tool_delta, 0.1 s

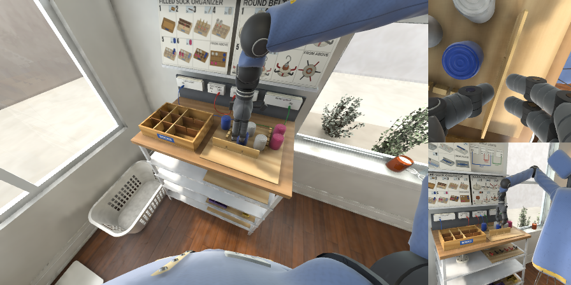R 102 431 448, -2 100 -5, -15 -5 -99, 13, tips 0 -18 176, 15 17 178, -15 17 178. Camera 547, 0 73 68, 100 0 0

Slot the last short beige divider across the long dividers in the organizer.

R535513506499500517499t500500500i500500500m500499500
